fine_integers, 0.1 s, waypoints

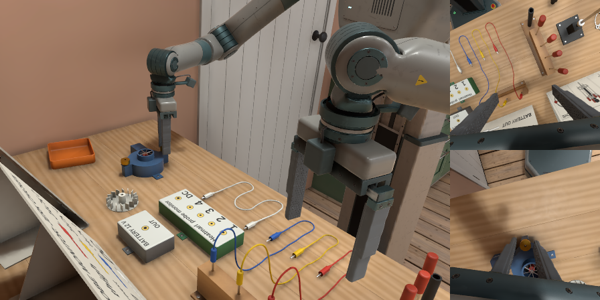R 582 -263 852, 0 0 -100, 12 99 0, 40. L 579 428 1036, 0 0 -100, 0 100 0, 128. Base. Camera 915 746 1396, -42 -78 -46, -89 45 5
58226,-26316,85175,1829,31340,62,4007,57875,42810,103629,5,-31392,25,12800,0,0,0

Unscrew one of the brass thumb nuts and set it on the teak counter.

58202,-26328,85247,1966,31367,-42,7,57887,42797,103627,6,-31402,16,12800,-15,50,-1
